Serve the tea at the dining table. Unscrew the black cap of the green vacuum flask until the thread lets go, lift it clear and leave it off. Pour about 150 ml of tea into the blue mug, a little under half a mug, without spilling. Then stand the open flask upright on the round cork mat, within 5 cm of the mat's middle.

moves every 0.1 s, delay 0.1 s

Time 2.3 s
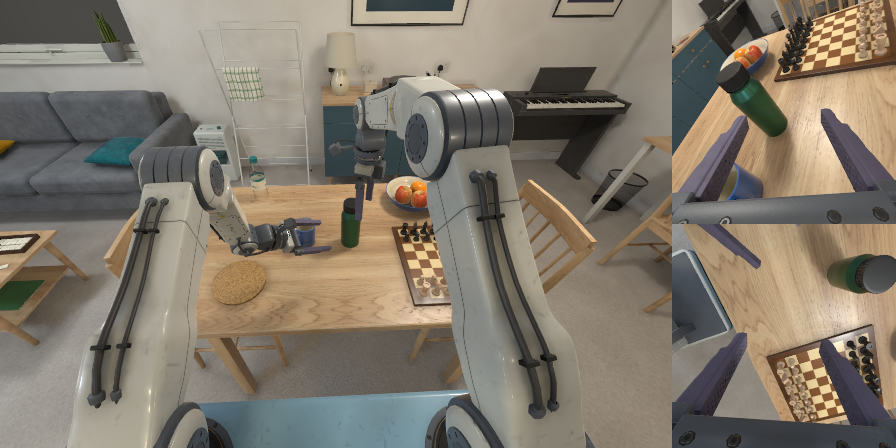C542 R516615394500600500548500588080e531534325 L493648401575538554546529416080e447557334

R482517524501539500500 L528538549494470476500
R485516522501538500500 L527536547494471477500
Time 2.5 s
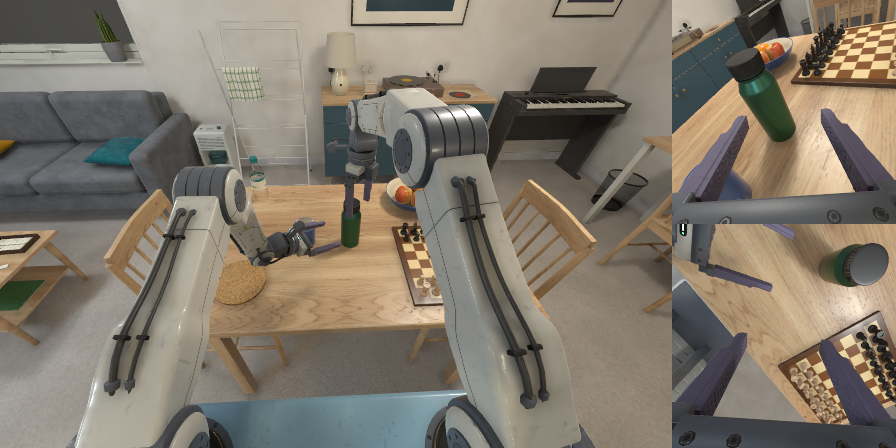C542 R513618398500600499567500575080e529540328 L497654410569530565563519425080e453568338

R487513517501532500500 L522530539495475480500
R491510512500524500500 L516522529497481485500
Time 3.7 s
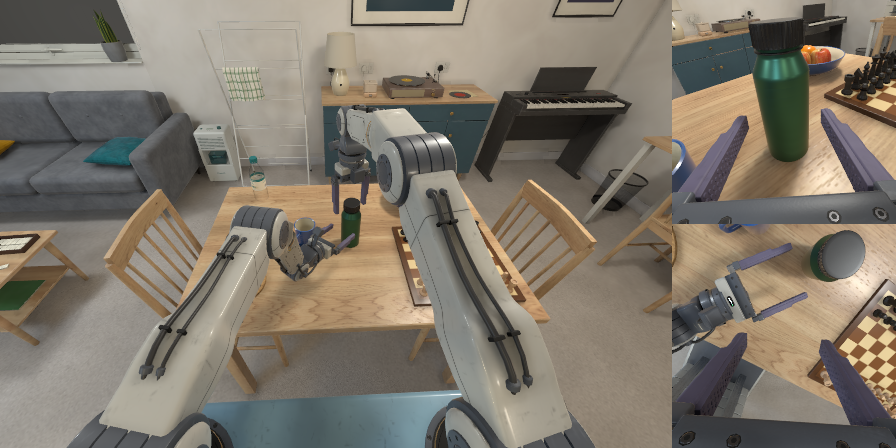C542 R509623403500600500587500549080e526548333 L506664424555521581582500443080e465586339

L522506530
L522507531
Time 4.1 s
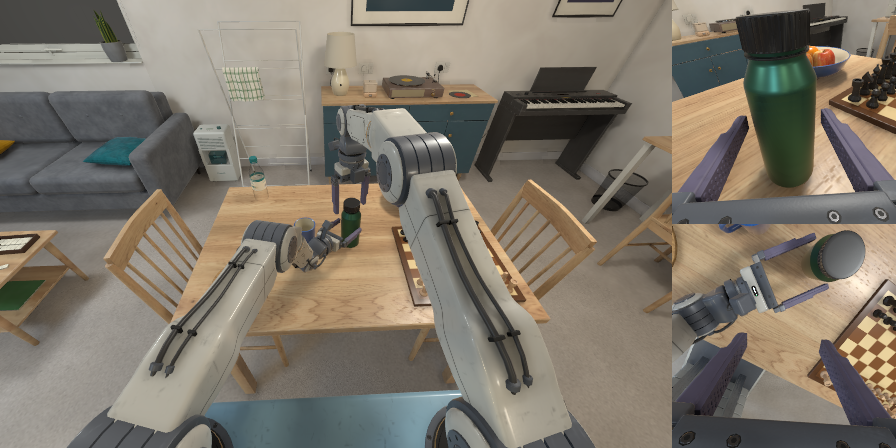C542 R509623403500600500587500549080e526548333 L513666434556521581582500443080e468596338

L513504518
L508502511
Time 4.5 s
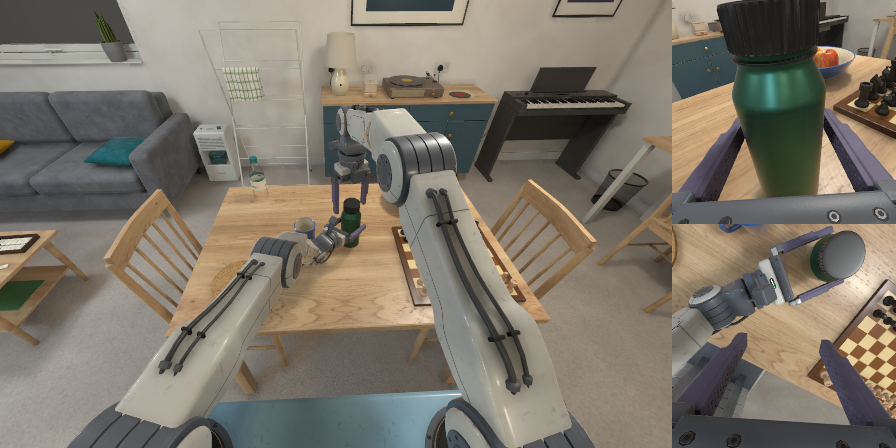C542 R509623403500600500587500549080e526548333 L516667439555521581582500443080e469604336

hold
hold
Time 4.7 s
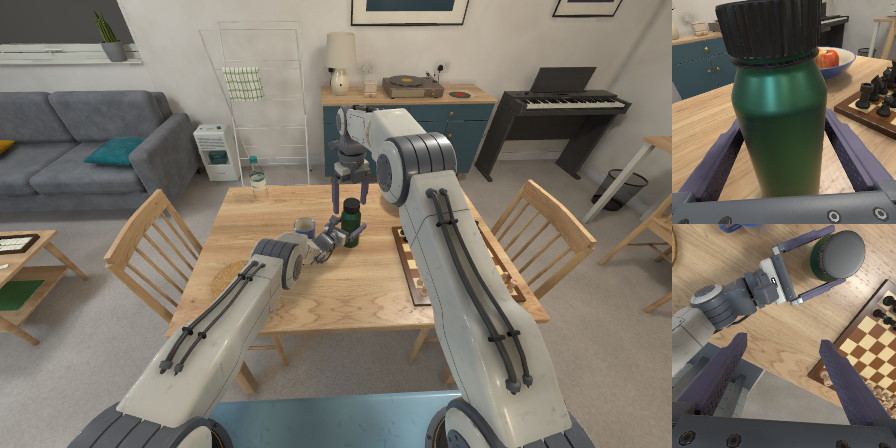C542 R509623403500600500587500549080e526548333 L516667440555521581582500443080e469604336

hold
L500500500500500500460
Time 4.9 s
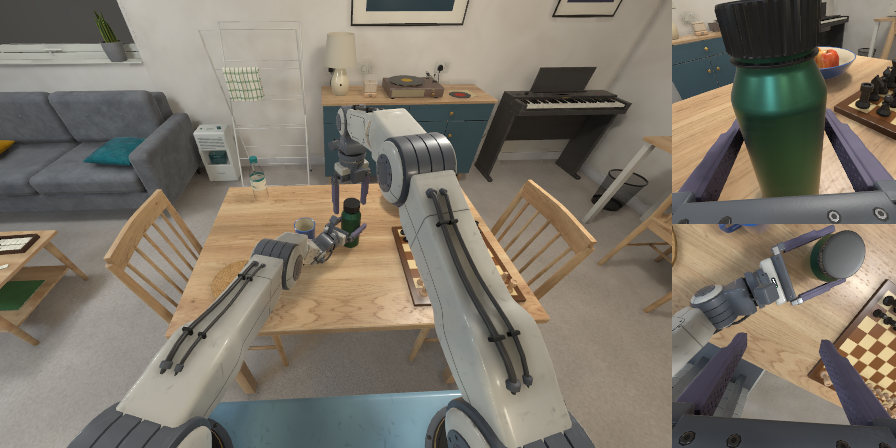C542 R509623403500600500587500549080e526548333 L516667440555521581582500443080e469604336

L500500500500500500460
L500500500500500500460
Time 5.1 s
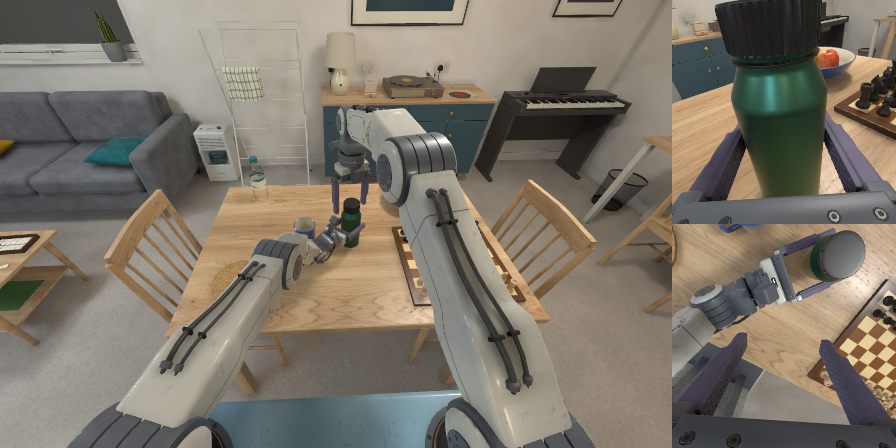C542 R509623403500600500587500549080e526548333 L516667440555521581582500443069e469604336

L500500500500500500490
L500500500500500500490
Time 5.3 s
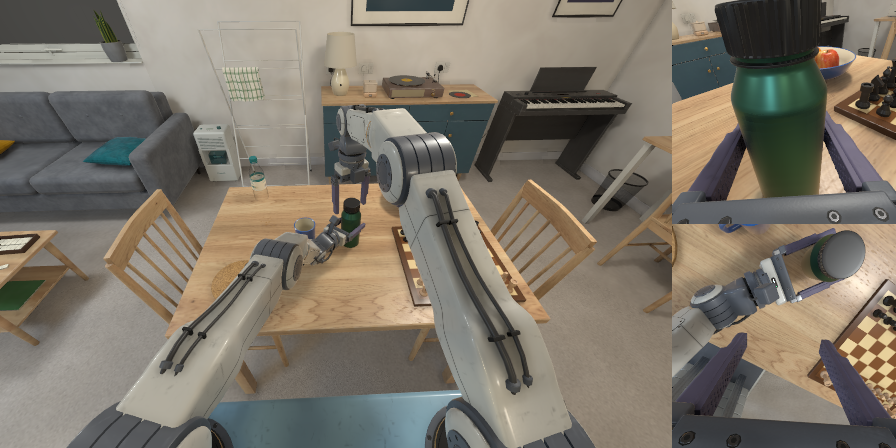C542 R509623403500600500587500549080e526548333 L516667440555521581582500443070e469604336

L500500500500500500490
hold
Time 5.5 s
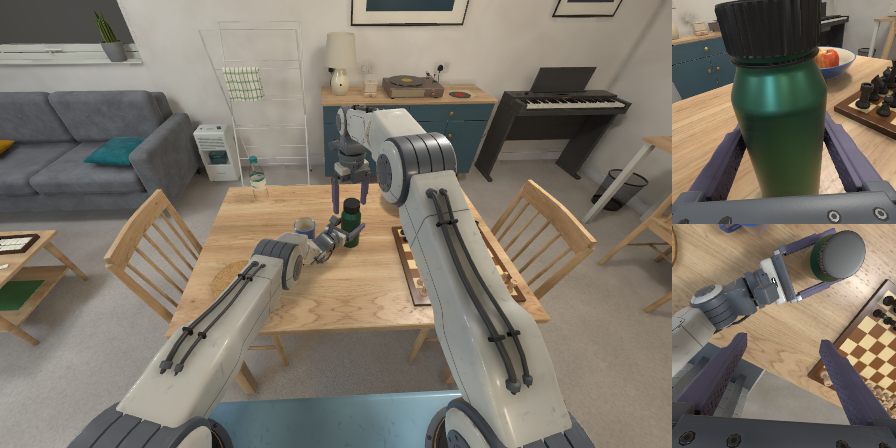C542 R509623403500600500587500549080e526548333 L516667440555521581582500443070e469604336

hold
hold
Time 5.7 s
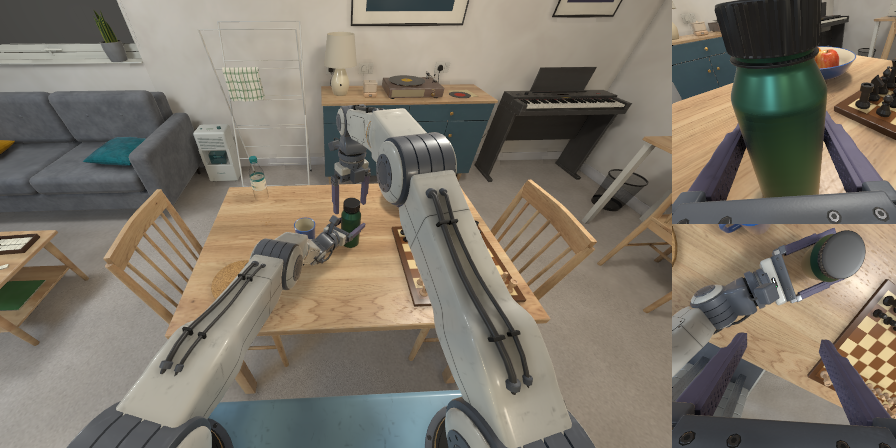C542 R509623403500600500587500549080e526548333 L516667440555521581582500443070e469604336

hold
L500496500
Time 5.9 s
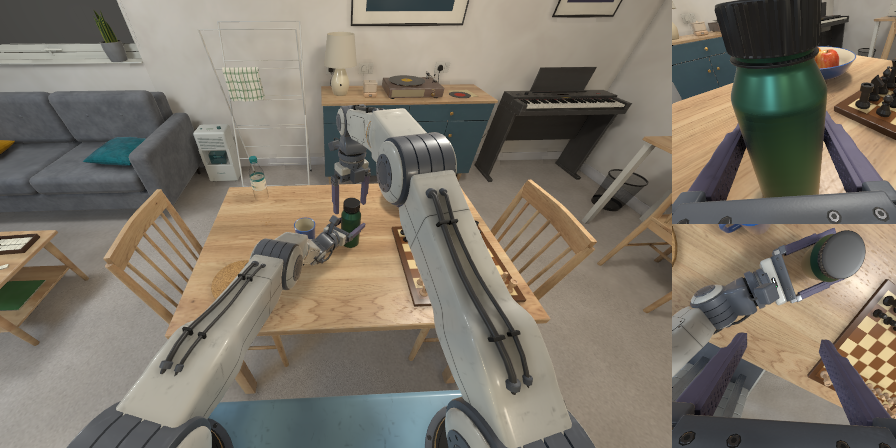C542 R509623403500600500587500549080e526548333 L516667440555521581582500443070e469604336

L500491500
L500483500
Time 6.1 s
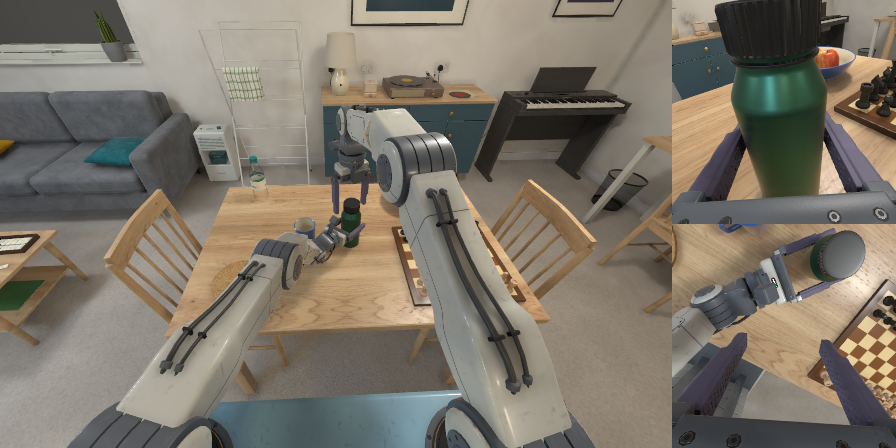C542 R509623403500600500587500549080e526548333 L516667439555521581582500443070e469603336

L501475501
L501474501
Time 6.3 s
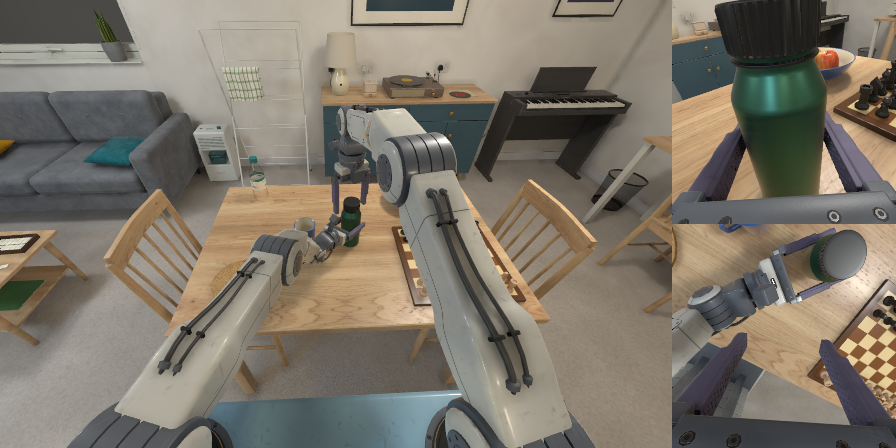C542 R509622403500600500587500549080e526548333 L516664439555521581583500444070e469599337

L500479500
hold
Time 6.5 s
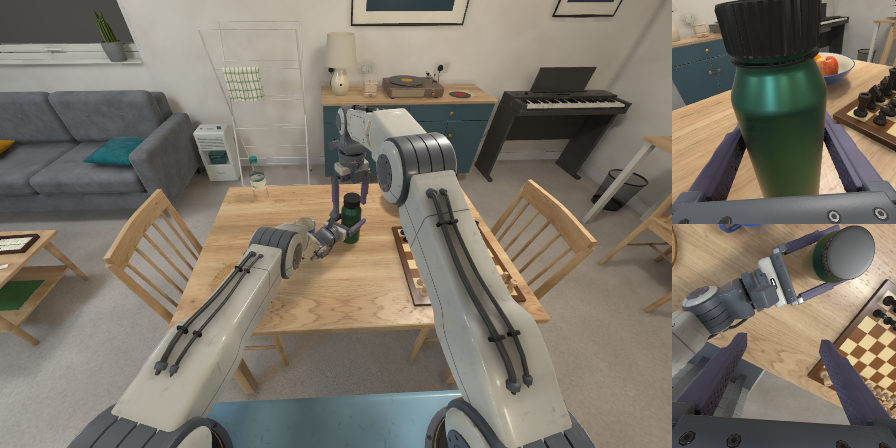C542 R509623403500600500587500549080e526548333 L516660439555521581582500443070e470595337

L500493500
hold
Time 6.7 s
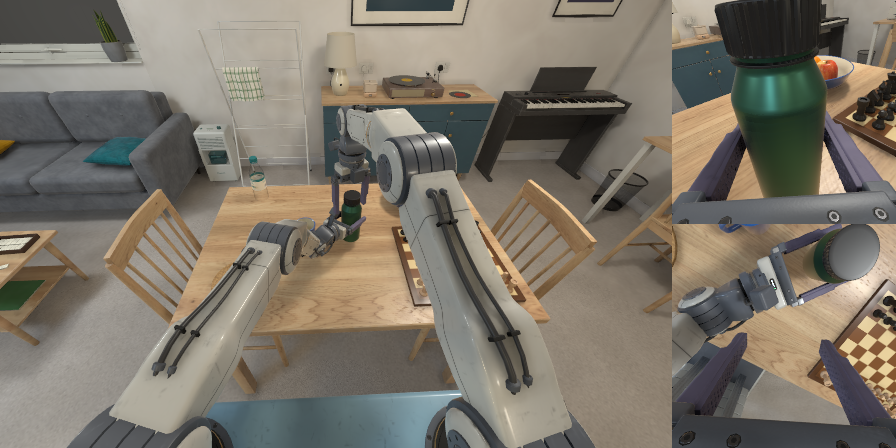C542 R509623403500600500587500549080e526548333 L516659440555521581582500443070e470594337

hold
L499498493500501500500
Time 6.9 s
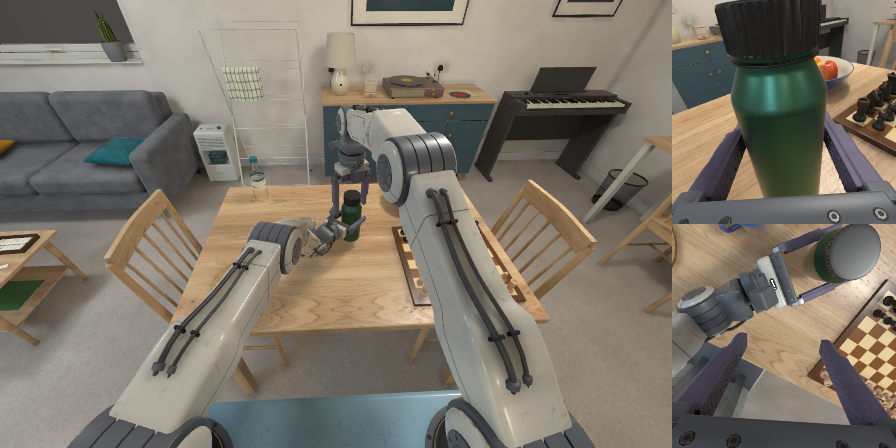C542 R509623403500600500587500549080e526548333 L516659440555521581582500443070e470594337

L499498485500502500500
L497498472500503500500
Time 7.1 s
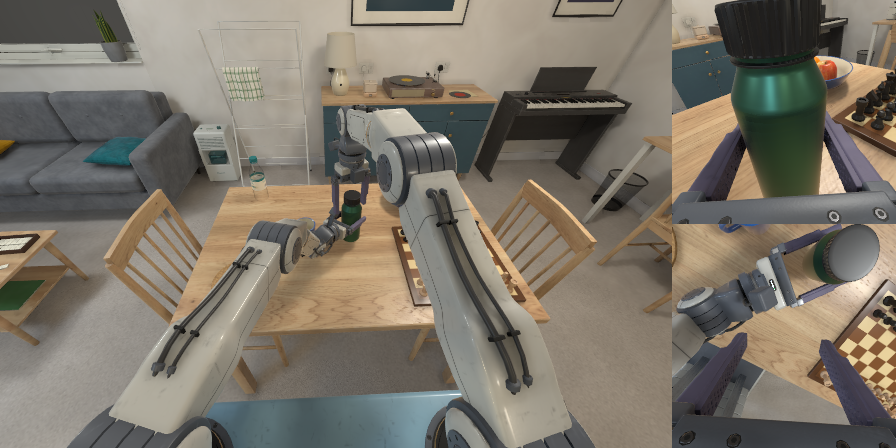C542 R509623403500600500587500549080e526548333 L516659438556521580582500443070e470592338

L497498461500505500500
L495499452500506500500
